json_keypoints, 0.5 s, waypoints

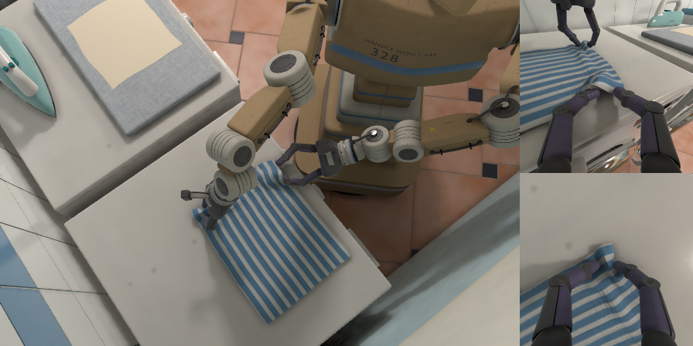R 571 -454 873, 14 -35 -93, -98 -19 -8, 20, tips 0 -19 146, 0 18 147. L 438 -283 868, 29 -90 -33, -94 -33 5, 20, tips 0 18 146, 0 -18 147. Camera 770 -275 1993, -27 -5 -96, -14 99 -2
{"right": {"points": [554.3, -411.9, 984.5, 590.3, -450.4, 874.9, 551.6, -457.8, 871.9], "thumb": [0.0, -18.6, 146.2], "index": [0.0, 17.6, 146.7]}, "left": {"points": [402.9, -175.0, 908.0, 419.4, -289.2, 869.4, 456.7, -276.2, 867.3], "thumb": [0.0, 18.4, 146.3], "index": [0.0, -17.8, 146.7]}}

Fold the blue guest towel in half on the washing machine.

{"right": {"points": [554.9, -410.8, 1004.3, 597.3, -448.4, 895.6, 548.3, -459.2, 891.8], "thumb": [0.0, -24.0, 146.1], "index": [0.0, 22.8, 146.7]}, "left": {"points": [400.1, -161.2, 924.9, 412.2, -277.0, 886.5, 459.0, -260.5, 883.7], "thumb": [0.0, 23.7, 146.2], "index": [0.0, -22.6, 146.7]}}
